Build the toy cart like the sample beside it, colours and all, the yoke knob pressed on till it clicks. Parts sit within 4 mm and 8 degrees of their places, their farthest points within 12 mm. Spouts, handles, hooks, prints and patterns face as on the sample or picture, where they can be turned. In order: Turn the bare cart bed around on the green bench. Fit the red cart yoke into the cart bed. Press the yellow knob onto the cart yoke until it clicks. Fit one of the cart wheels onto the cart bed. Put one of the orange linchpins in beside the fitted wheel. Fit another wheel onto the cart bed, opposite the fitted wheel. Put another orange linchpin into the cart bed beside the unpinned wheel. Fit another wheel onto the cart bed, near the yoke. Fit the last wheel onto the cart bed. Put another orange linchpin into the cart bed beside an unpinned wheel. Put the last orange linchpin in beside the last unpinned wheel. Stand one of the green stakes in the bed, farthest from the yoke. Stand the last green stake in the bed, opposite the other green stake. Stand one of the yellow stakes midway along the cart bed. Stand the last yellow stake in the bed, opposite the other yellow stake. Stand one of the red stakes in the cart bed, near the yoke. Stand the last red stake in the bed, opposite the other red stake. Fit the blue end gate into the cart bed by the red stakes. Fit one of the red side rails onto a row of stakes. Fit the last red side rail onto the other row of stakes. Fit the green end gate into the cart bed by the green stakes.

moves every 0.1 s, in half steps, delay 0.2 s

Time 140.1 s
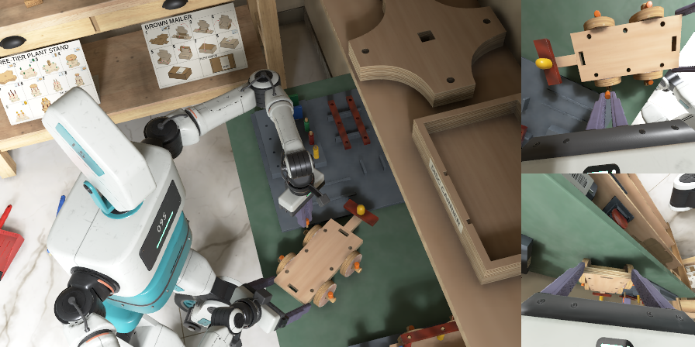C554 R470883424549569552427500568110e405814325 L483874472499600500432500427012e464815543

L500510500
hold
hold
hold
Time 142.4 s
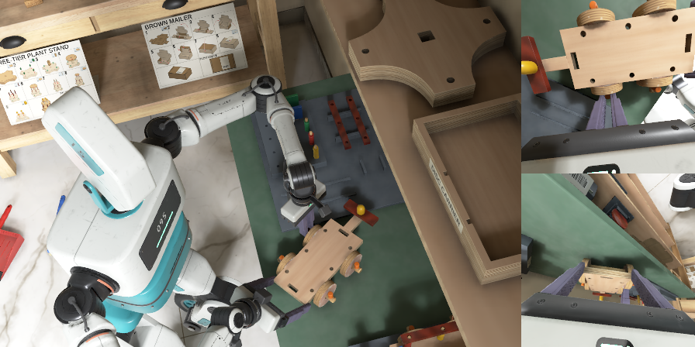C554 R470883424549570552427500568110e405814325 L483884471499600500432499427012e463819543

hold
L500504500500500500512
L500500500
hold
L500498500
L500484500
L500470502500500500510
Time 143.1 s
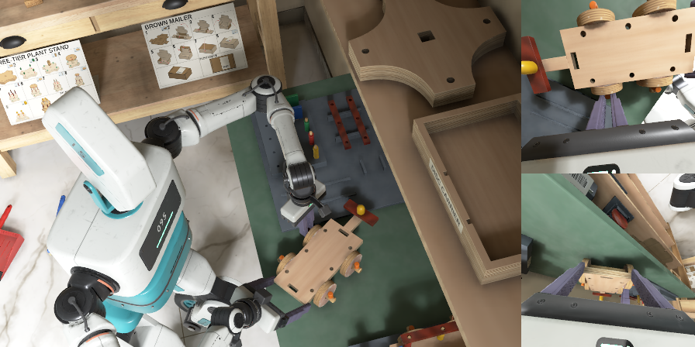C554 R470883424549570552427500568110e405814325 L483884471499600500432499427022e463819543

L499468514
L497474530
L495478554498500498500
L494478578496500496500
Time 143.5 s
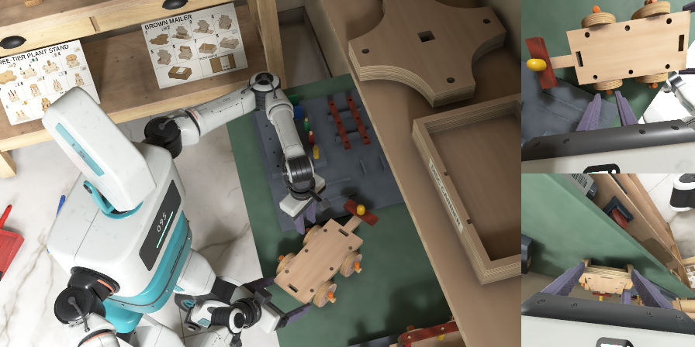C554 R470883424549570552427500568110e405814325 L483878473499600500432499427034e463818544

L493480594494500496500
L493482600494500496500
L491482602496500496500
L493484602496500494500
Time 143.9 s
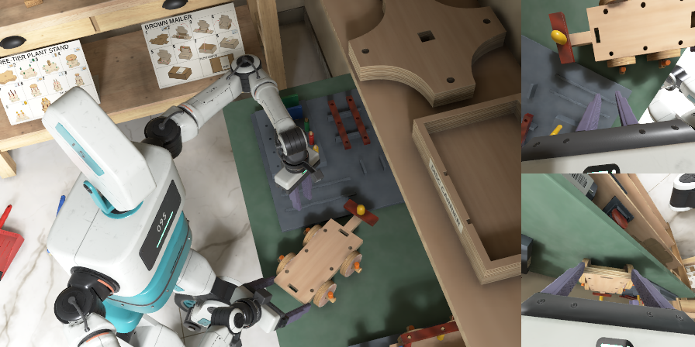C554 R470883424549570552427500568110e405814325 L482874491503600496432499427034e451814559

L493486602496500496500
L491484602498500496500
L491484602498500496500
L493488602496500494500e403486527
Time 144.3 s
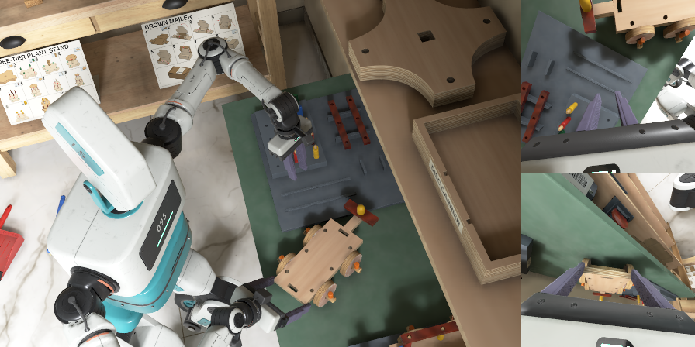C554 R470883424549570552427500568110e405814325 L480870514507600493432499427034e429810574

L493490600494500494500e409492518
L493492594496500494500
L494500576498500496500
L495506554
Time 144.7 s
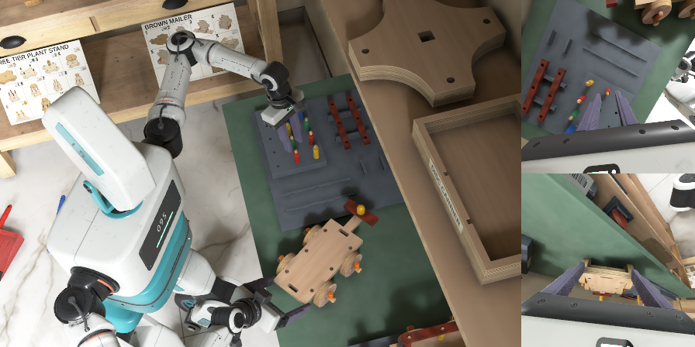C554 R470883424549570552427500568110e405814325 L478867536511599489432499427034e407806580

L499512528
L500516508
L500514502
L500508500
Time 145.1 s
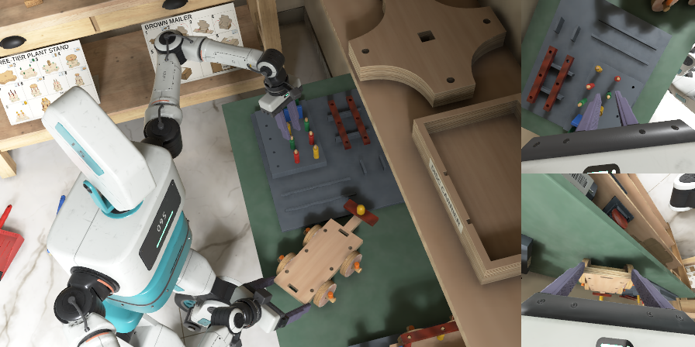C554 R470883424549570552427500568110e405814325 L477869546512598488431500427034e399805581

hold
hold
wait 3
L500516500
L500534500
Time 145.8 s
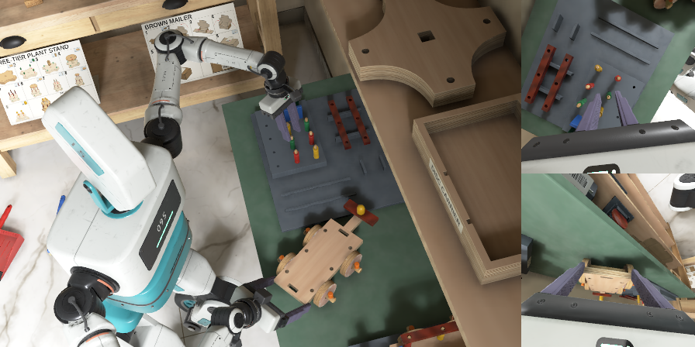C554 R470883424549570552427500568110e405814325 L477870546512599489432500427034e399805581

L500544498
L500546498498498500500
L500536500
L500522502
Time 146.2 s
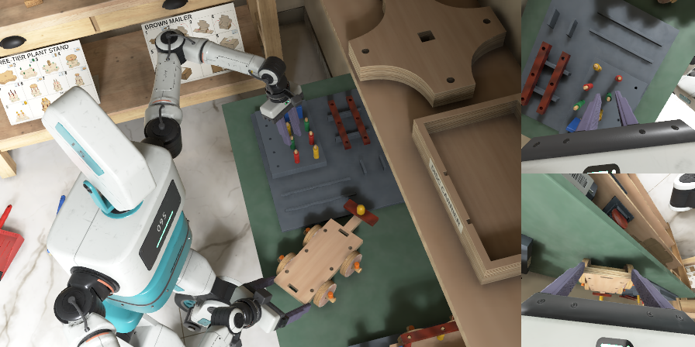C554 R470883424549570552427500568110e405814325 L477877546512599489432500427034e399804581

L500510500
hold
hold
L500500500500500500473
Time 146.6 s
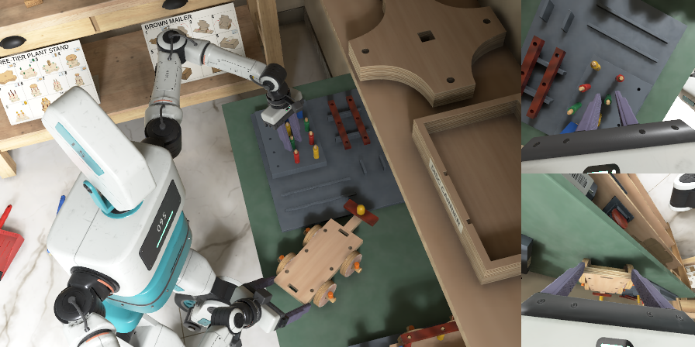C554 R470883424549570552427500568110e405814325 L477882546512598488432499426034e399804581

hold
hold
hold
hold
hold
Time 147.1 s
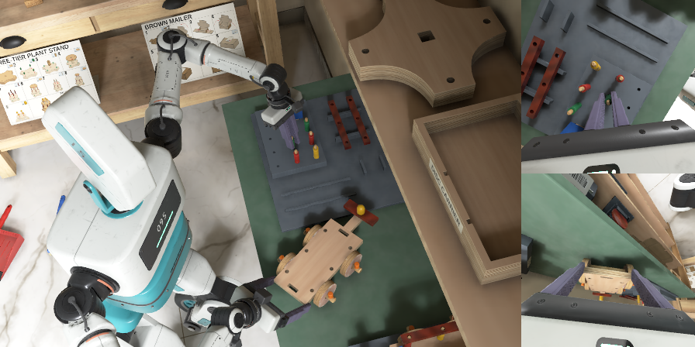C554 R470883424549570552427500568110e405814325 L477882546512598488432500426015e399804581

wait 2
L500482500
L500460500e496506500
L500440496e498508500
L501428486e504506500
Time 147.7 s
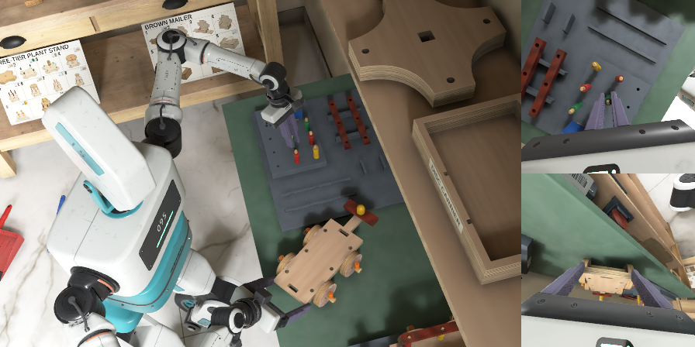C554 R470883424549570552427500568110e405814325 L477880546513598488432500426015e399804581

L502422464e522504499
L505424438e542506498
L506442416e560508495
L507464400
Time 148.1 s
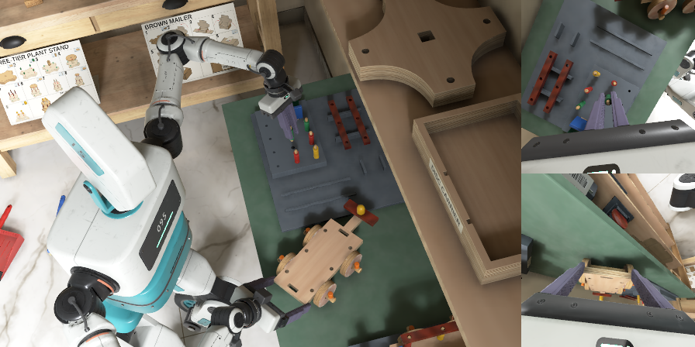C554 R470883424549570552427500568110e405814325 L478863540513598488432500426015e400805581

L507484392
L507496390
L507504390
L507508390
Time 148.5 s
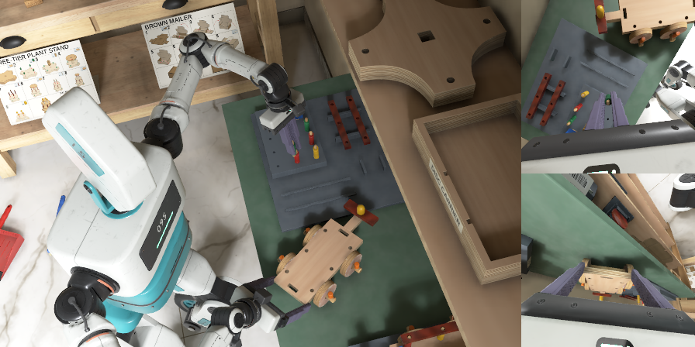C554 R470883424549570552427500568110e405814325 L479856518512599489432500426015e417807579

L507508390498500500500e597510451
L507508390e593506442
L507508392
L507508392498500500500
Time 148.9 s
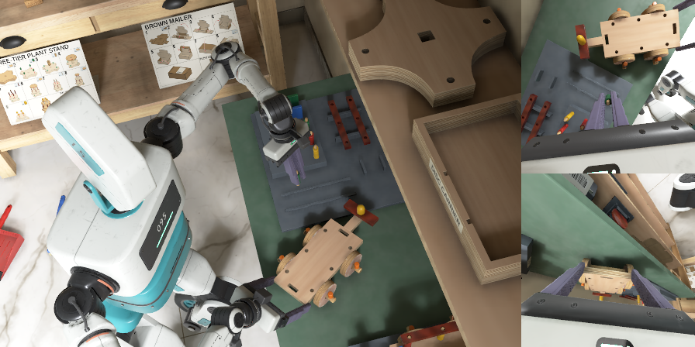C554 R470883424549570552427500568110e405814325 L481858493512599488432500426015e439810569

L507508390
L507508390
L507508390e561502407
L507508390e551498406
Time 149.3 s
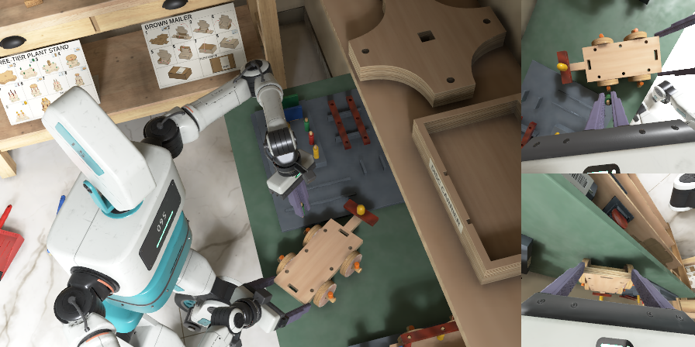C554 R470883424549570552427500568110e405814325 L483860469512599488432499426015e459812551

L507508392e543500400
L507510392498500500500e533504403
L507512394e525500403
L507514400e516498409
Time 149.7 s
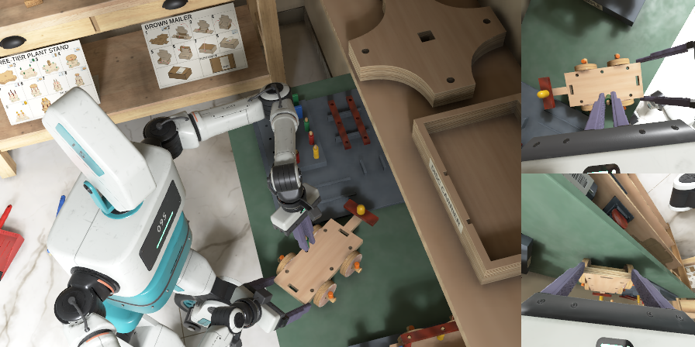C554 R470883424549569552427500568110e405814325 L484862445512599488432499426015e471812529

L506518420e508508426
L503518444
L501520472
L502522492
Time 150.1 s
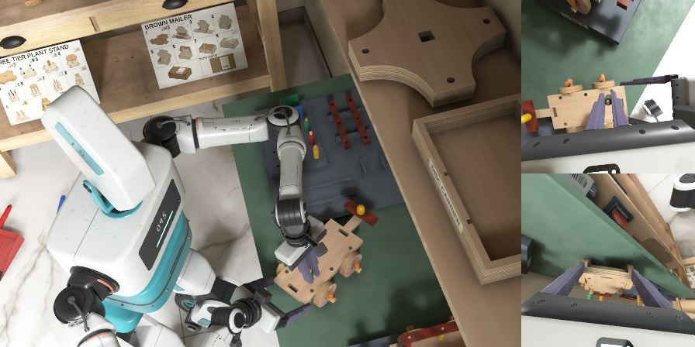C554 R470883424549570552427500568110e405813325 L485865425511599488432499426015e475812508

L500516500
L500508502
hold
hold
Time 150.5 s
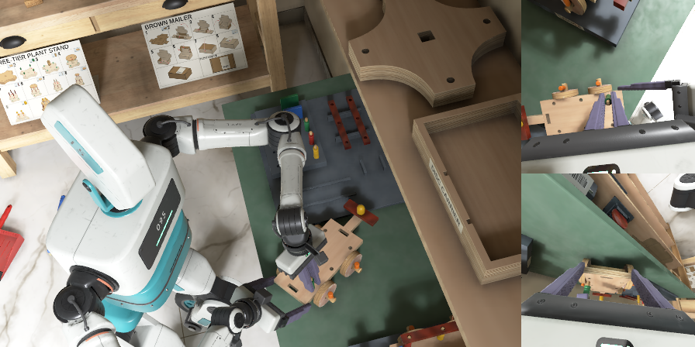C554 R470883424549570552427500568110e405813325 L486869422512598487432499426015e475815505

L500500500
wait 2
L500502500
L498506502
L498510502
L500510500
L500510500
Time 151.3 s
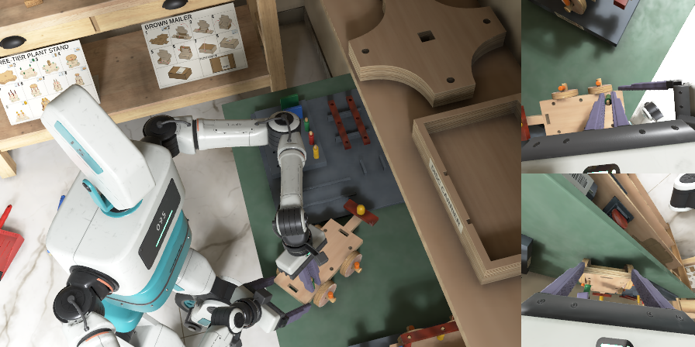C554 R470883424549570552427500568110e405813325 L486870423512598487432499426015e475815506

L498510500
L498510500
L500512500
L500514500500500500500
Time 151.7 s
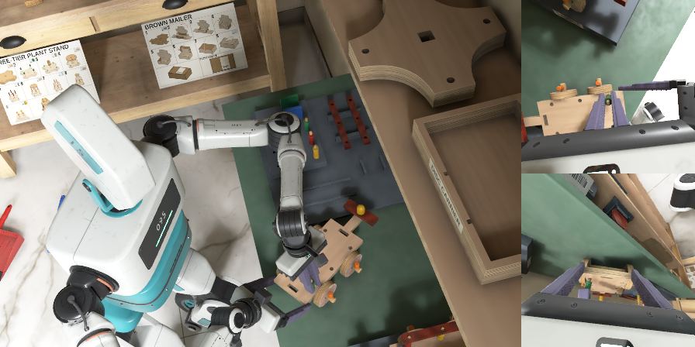C554 R470883424549570552427500568110e405813325 L486872423512598487432499426015e475816506

L500516500
L500518500
L500518500
L500516500
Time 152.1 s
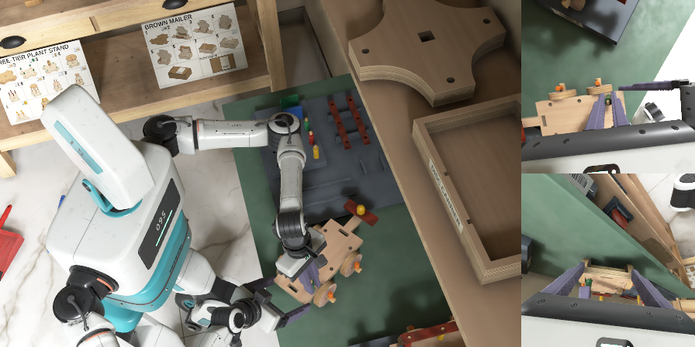C554 R470883424549570552427500568110e405813325 L485873423512598487432499426015e475817506

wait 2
L500508500500500500511
L500502500
L500500500
L500496500
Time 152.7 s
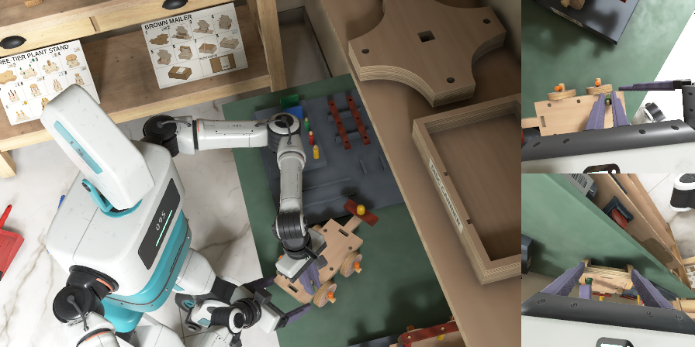C554 R470883424549570552427500568110e405813325 L485874423512598487432499426015e475817506

L500480500
L500464500
L500454500
L500454504500500500509
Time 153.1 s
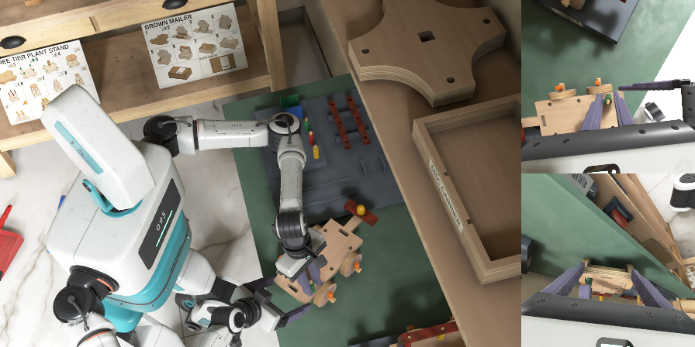C554 R470883424549570552427500568110e405813325 L485872423512598487432499426026e475816506

L501464518
L502480538
L503488564
L502494586
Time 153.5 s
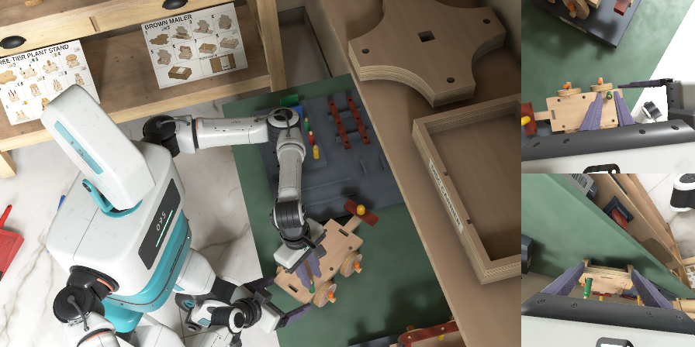C554 R470883424549570552427500568110e405813325 L485863425513598487432499426035e475812507

L503500600
L503502604
L503502606
L503504606
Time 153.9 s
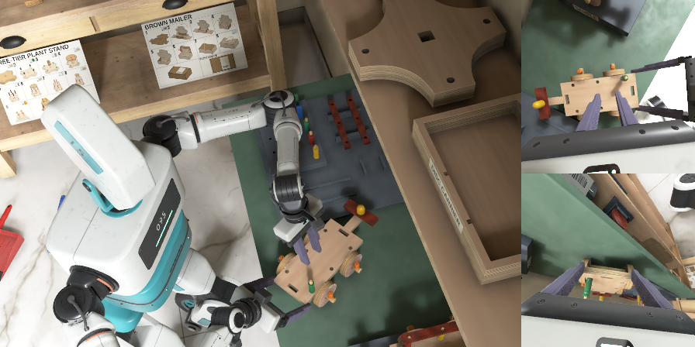C554 R470883424549570552427500568110e405813325 L486861442513598487432499426035e472812525

L503504606
L503504606
L503504606
L503506606
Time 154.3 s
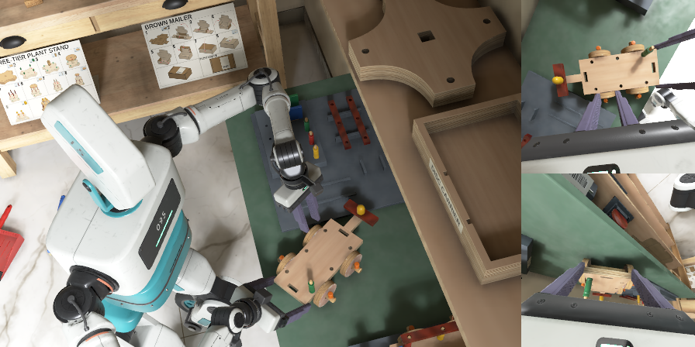C554 R470883424549570552427500568110e405813325 L487862466513598486432499426035e462813547

L503504604502500500500
L503504606
L503504606
L503504606
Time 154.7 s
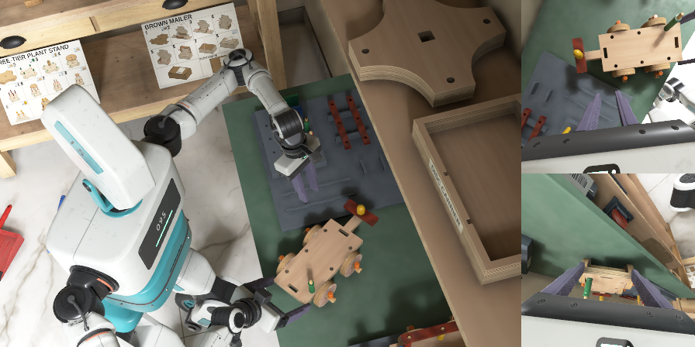C554 R470883424549570552427500568110e405813325 L487863490513598487432499426035e445811565

L505502606502500500500
L503504606
L503504604
L503504606e441490519
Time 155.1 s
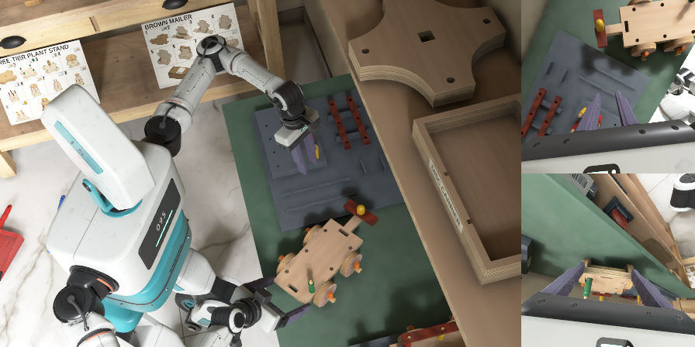C554 R470883424549570552427500568110e405813325 L488864514513598487432499427035e427807575

L503506606
L503506604
L503508604
L503510598
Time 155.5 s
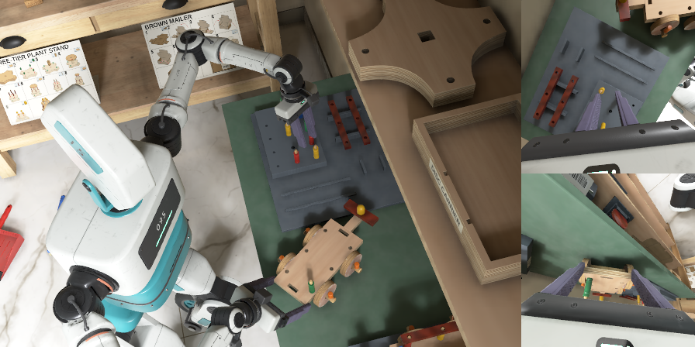C554 R470883424549570552427500568110e405813325 L489865538513598487432499427035e413804579

L502512578
L501516556
L501518530
L502518510
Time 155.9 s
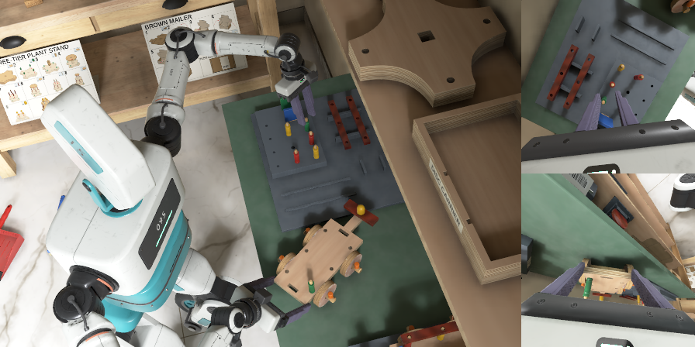C554 R470883424549570552427500568110e405813325 L489867559513598487432499427035e407803580

L500512502
L500508500
hold
L500502498
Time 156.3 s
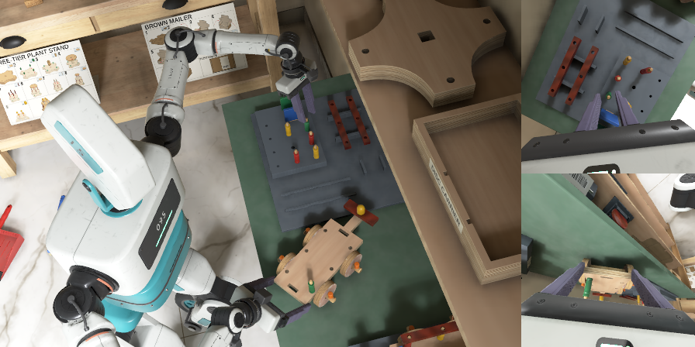C554 R470883424549570552427500568110e405813325 L489871563513598487432499427035e406802580

hold
hold
hold
L500514500502502500500
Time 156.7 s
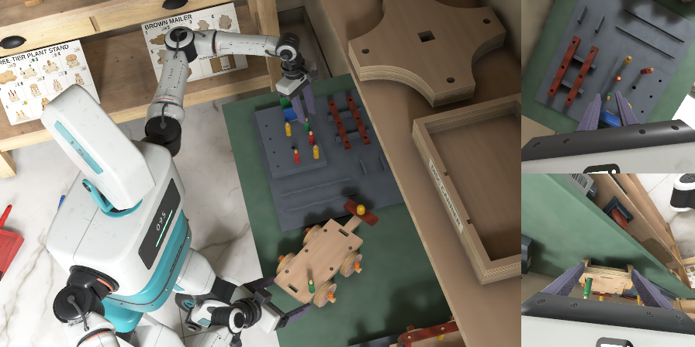C554 R470883424549570552427500568110e405813325 L489871563513598488432500427035e406802580

L502530498
L502540498
L500542500
L498534500
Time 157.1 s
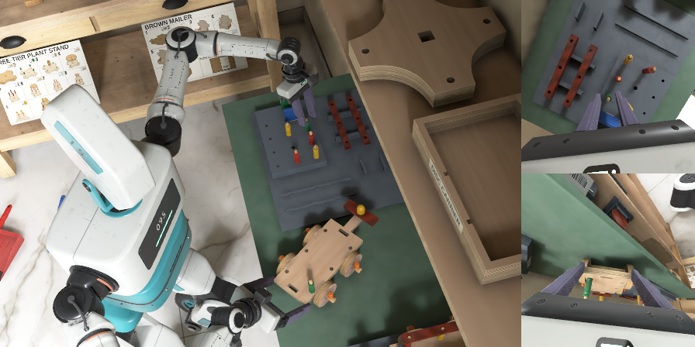C554 R470883424549570552427500568110e405813325 L489876562512599488431500427035e407802580

L500522500
L500510500
hold
hold
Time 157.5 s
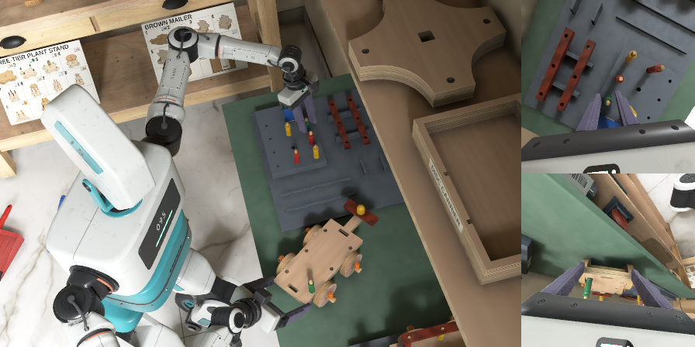C554 R470883424549570552427500568110e405813325 L489882563512599488432500427035e408802580

L500498500500500500472
hold
hold
hold
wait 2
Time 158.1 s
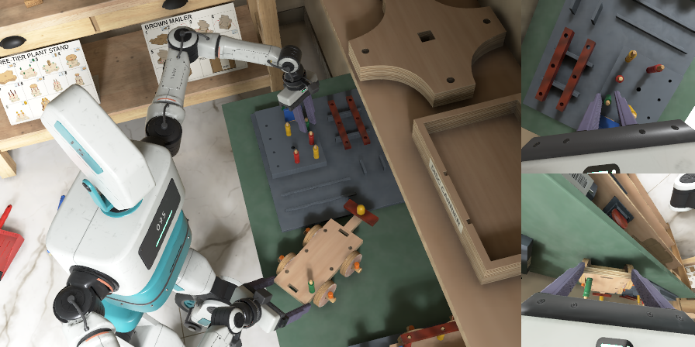C554 R470883424549570552427500568110e405813325 L489882563512599488432500427020e408802580

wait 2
L500484500e494508502
L500464500
L498444494
L497430482
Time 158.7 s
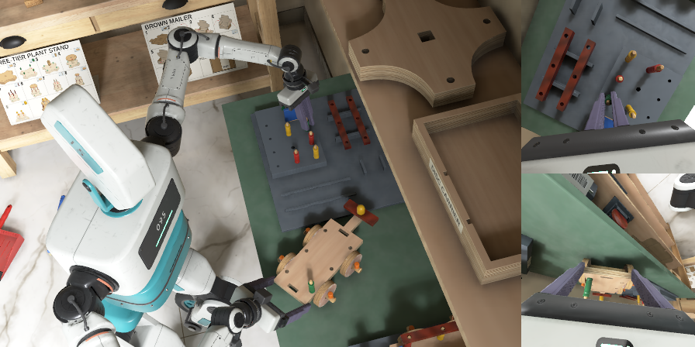C554 R470883424549570552427500568110e405813325 L489881562513599488432500427015e407803580

L494428456
L488438427
L484456409
L483472399
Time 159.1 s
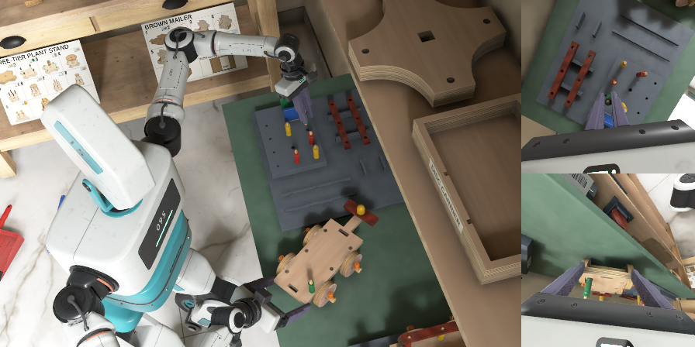C554 R470883424549570552427500568110e405813325 L489866557513599489432500427015e406803580

L483486393
L483496393
L483500393
L483500393
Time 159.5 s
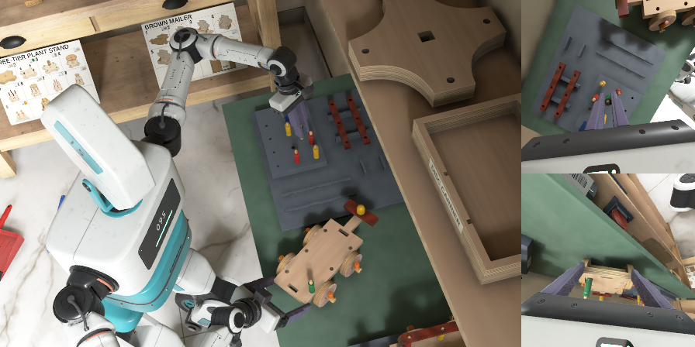C554 R470883424549570552427500568110e405813325 L485859536513599489432501427015e412804580

L481502393
L481502393
L483502393
L483502393e588514452
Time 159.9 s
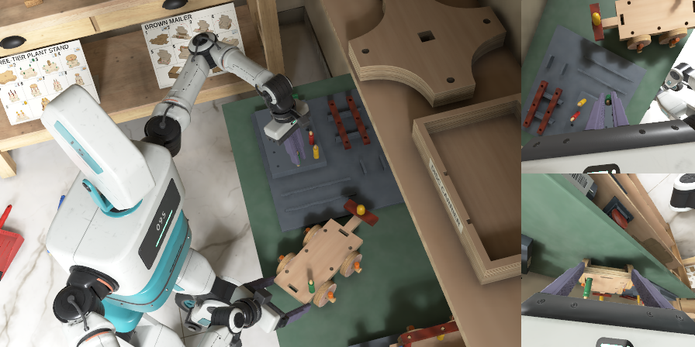C554 R470883424549570552427500568110e405813325 L481859512513599489432501427015e425807576

L483502393e589508438
L483500393e587512432
L481502393e584510420
L483502393
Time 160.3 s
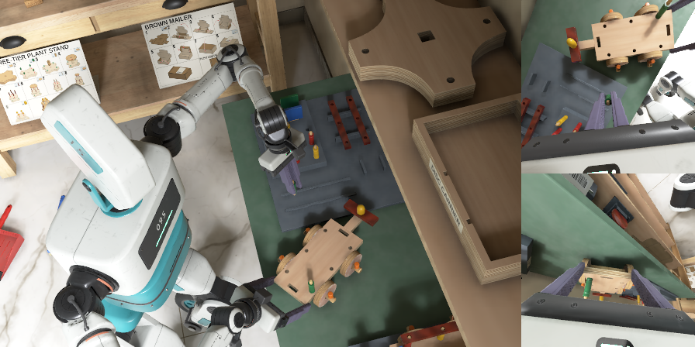C554 R470883424549570552427500568110e405813325 L477860488513599489432501427015e446810564

L483502393498502500500
L481504393
L481508393
L483514399498500500500
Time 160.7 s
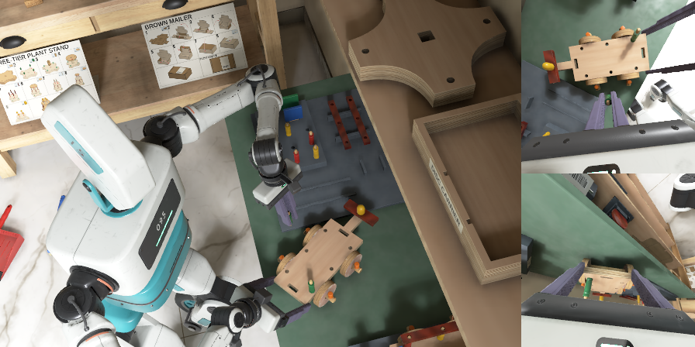C554 R470883424549570552427500568110e405813325 L473860464512599489431501427015e464812544

L486522417
L491528439
L496528468
L498524490
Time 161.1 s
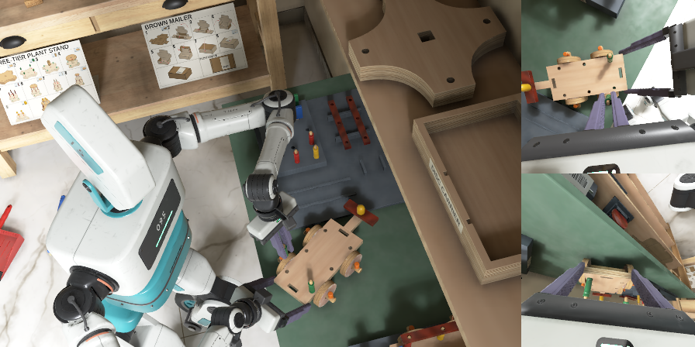C554 R470883424549570552427500568110e405813325 L470863442512599489431500428015e473814522

L498516500
L500510500
hold
hold
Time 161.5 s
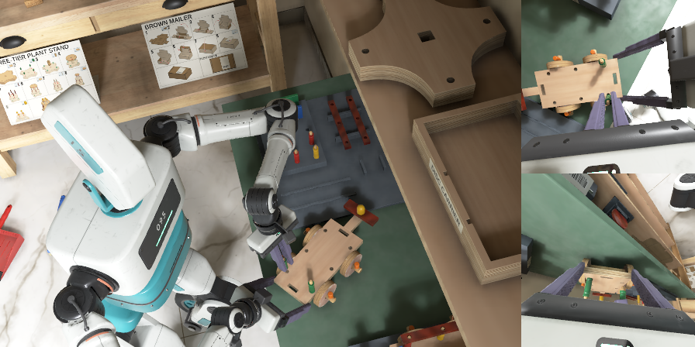C554 R470883424549570552427500568110e405813325 L469869438512599488431500428015e473817518

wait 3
L500502500
L504506498
L504510498500498502500
L502510498
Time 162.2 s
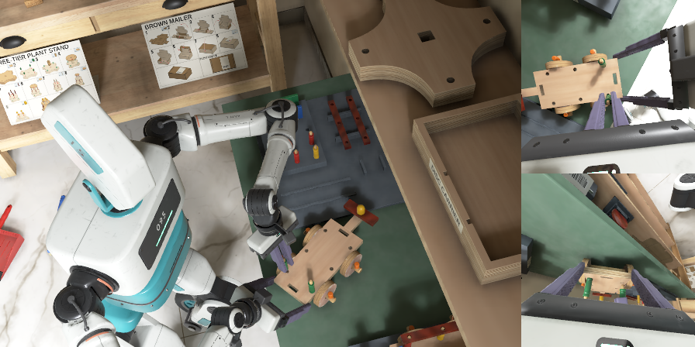C554 R470883424549570552427500568110e405813325 L469870437512599488431500428015e473817518

L502510500
L500512500
L500514500
L500514500
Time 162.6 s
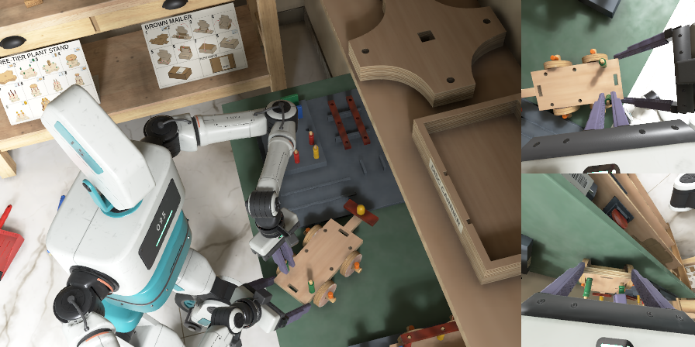C554 R470883424549570552427500568110e405813325 L470872437512599488432499427015e473818518

L500516500
L500518500
L498516500
hold
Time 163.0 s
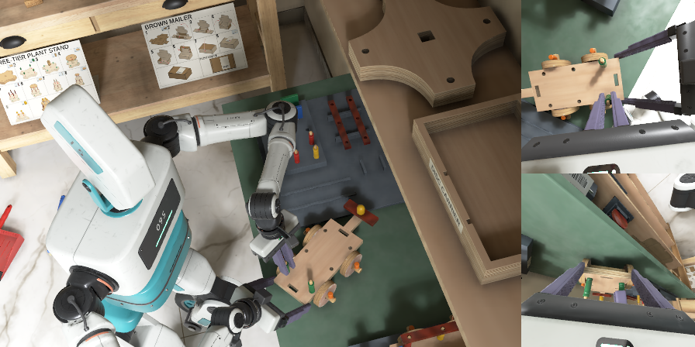C554 R470883424549570552427500568110e405813325 L470874437512599488432499427015e473819519

hold
L500506500500500500511
L500500500
hold
L500496500
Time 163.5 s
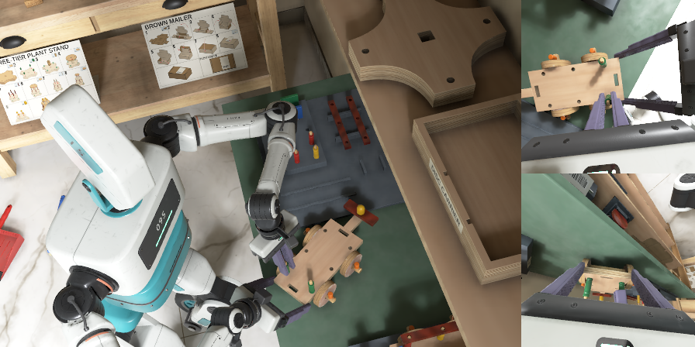C554 R470883424549570552427500568110e405813325 L470874437512599488432500427015e473820518

L500482500
L500466500
L500456500
L500454502500500500509
